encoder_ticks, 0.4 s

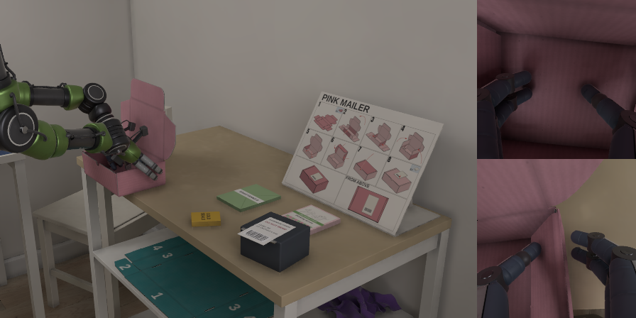R joints -19 1 75 53 -31 63, 585 -27 853, 69 0 -72, -8 -99 -8, 35, tips 0 -27 146, 12 26 146, -12 25 147. L joints -5 12 67 41 -70 75, 572 115 822, 25 2 -97, -6 -100 -3, 60, tips 0 39 146, 12 -38 146, -12 -37 146. Torso joints 756. Base. Camera -295 -1386 1481, 63 70 -35, 74 -67 0
1826,2061,2904,2655,1698,2770,35,0,-27,146,12,26,146,-12,25,147,1990,2188,2808,2511,1253,2900,60,0,39,146,12,-38,146,-12,-37,146,756,0,0,2048

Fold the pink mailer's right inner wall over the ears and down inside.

1786,2085,2837,2533,1766,2857,33,0,-24,145,12,26,147,-12,26,147,1985,2196,2768,2505,1282,2887,71,0,47,146,12,-38,146,-12,-44,148,755,0,0,2048
